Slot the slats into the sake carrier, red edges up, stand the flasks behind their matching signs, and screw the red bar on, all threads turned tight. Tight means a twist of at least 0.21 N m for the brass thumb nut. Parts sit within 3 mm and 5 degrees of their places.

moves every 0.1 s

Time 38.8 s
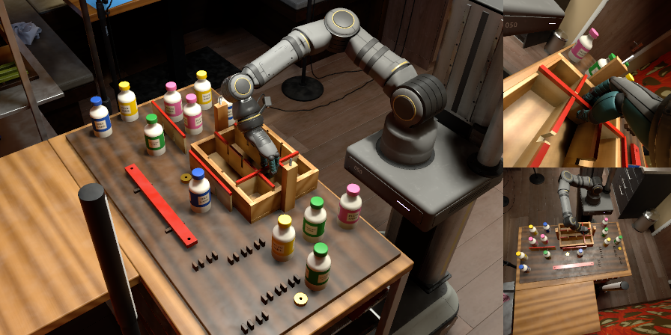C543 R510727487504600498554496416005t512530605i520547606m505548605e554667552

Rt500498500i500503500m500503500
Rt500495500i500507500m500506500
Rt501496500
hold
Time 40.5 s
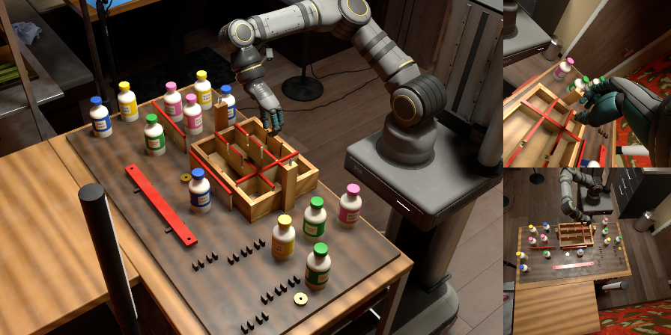C543 R510693487504600498554497416017t513525605i520554605m505554605e558656548

hold
hold
hold
B500499500
B500494500
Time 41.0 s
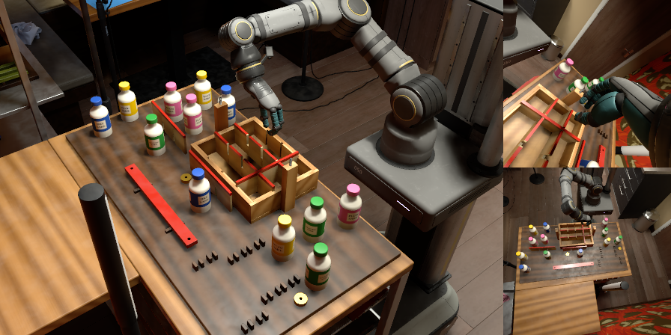C543 R510692487504600498554497416017t513525605i520554605m505554605e558656548

B500485500
B500474500
B500463499
B500453499
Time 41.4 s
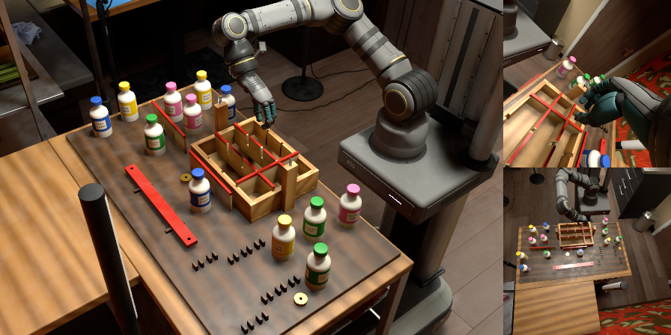C543 R506692492504600499554497416017t513525605i520554605m505554605e552656555

B500444499
B500437500
B499432499
B499428499
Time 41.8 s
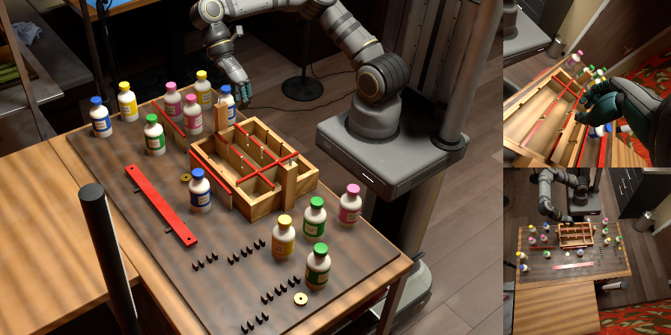C543 R490692514504600499554497416017t513525605i520554605m505554605e538656575

B500427499
B500427500
B500430499
B499434499
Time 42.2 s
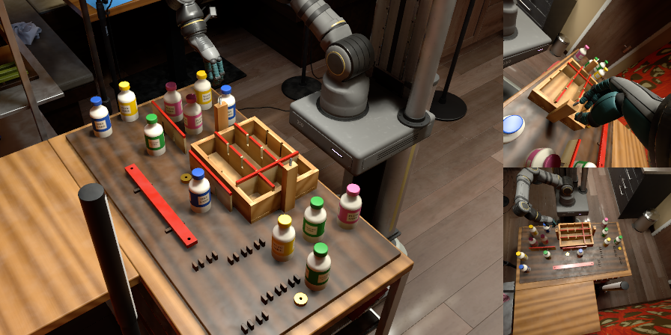C543 R473692538504600498554496416017t513525605i520554605m505554605e521656599

B500440499
B500448500
B500457500
B500467500
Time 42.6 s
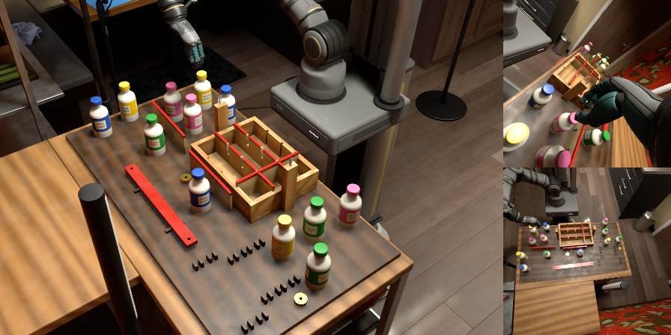C543 R461692554504600498553496416017t513525605i520554605m505554605e508656617

B500477500
hold
hold
hold
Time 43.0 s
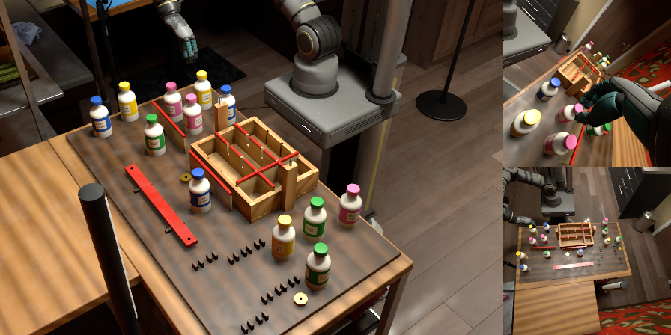C543 R457692561504600498553496416017t513525605i520554605m505554605e505656621

hold
hold
hold
hold
R498502498500504500500
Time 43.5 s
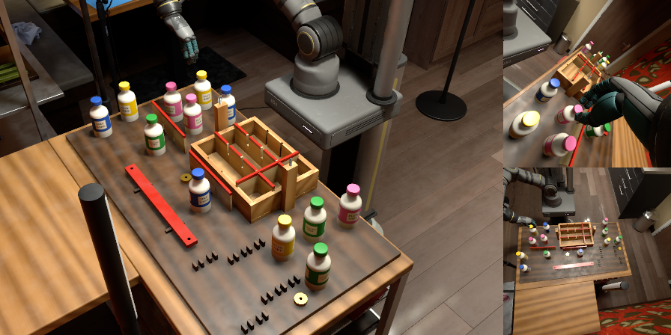C543 R457692560504600498554496416017t513525605i520554605m505554605e505656621

R497505496500508500500
R495509493500515500500
R493513490500520501500
R491515488500524501500
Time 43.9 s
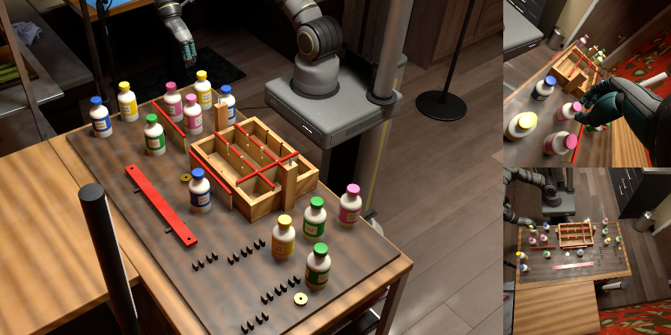C543 R456694559504600498546497411017t513525605i520554605m505554605e506655622

R491517487500526501500
R491517486500527501500
R491517486501527501500
R490517486501527500500
